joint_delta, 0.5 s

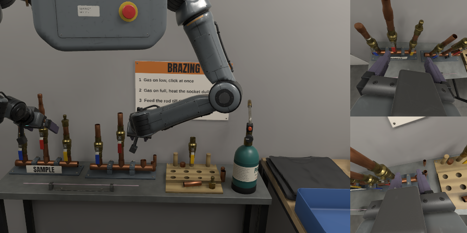R joints -24 24 -51 105 60 -26 24, 307 -191 950, 76 -19 -62, -31 -94 -10, 42. L joints -29 29 -13 115 -17 -24 18, 375 172 1006, 67 -42 -62, -53 -85 0, 94. Torso joints 672. Base. Camera -934 153 1472, 88 -36 -32, -37 -93 3

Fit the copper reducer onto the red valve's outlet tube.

R538484612458339279629500 B500500500
